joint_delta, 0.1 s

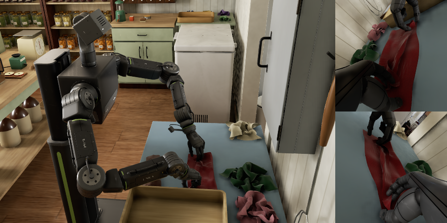R joints 25 53 -39 103 66 -53 -16, 495 -226 773, 1 1 -100, 69 72 1, 25, tips 13 21 104, 19 60 104, 6 56 105, -8 34 55, -18 33 50. L joints 75 27 -105 98 44 -40 46, 503 -12 773, 1 -1 -100, -70 72 -2, 29, tips 13 -21 105, 18 -63 105, 5 -64 105, -8 -33 55, -18 -33 50. Torso joints 677. Base. Camera 561 -1253 1675, -13 87 -47, 99 13 -3

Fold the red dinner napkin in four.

R496506502503504502498504t500499500i501500501m500503500r500499500l501500500 L498507500509495499502514t500509499i500491499m500492499r500500499l500500500
